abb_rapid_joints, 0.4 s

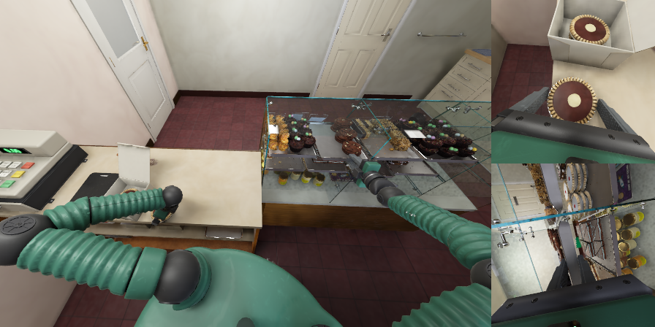R joints 42 55 41 92 121 19 102, 757 -216 1118, 87 35 -36, -33 -14 -93, 24. L joints 111 62 69 145 65 -78 139, 214 514 968, -8 52 -85, 99 16 0, 110. Torso joints 732. Base. Head 25 52. Camera 102 33 1712, 56 26 -79, 42 -91 0
T_ROB_R: MoveAbsJ [41.6,54.8,41.3,91.9,120.9,18.9,102.4], vmax, fine, tool0;
T_ROB_R: g_MoveTo 23.8;
T_ROB_L: MoveAbsJ [110.7,62.4,69.3,145.4,65.3,-78.2,138.6], vmax, fine, tool0;
T_ROB_L: g_MoveTo 110.0;
Set_torso [731.9];
Set_base [0.0,0.0,0.0];
Set_head [24.5,51.7];

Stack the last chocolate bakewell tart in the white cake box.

T_ROB_R: MoveAbsJ [41.5,54.7,41.0,92.0,121.1,19.4,101.7], vmax, fine, tool0;
T_ROB_R: g_MoveTo 0.0;
T_ROB_L: MoveAbsJ [110.6,62.5,69.2,145.4,65.3,-78.3,138.8], vmax, fine, tool0;
T_ROB_L: g_MoveTo 88.0;
Set_head [24.4,51.5];
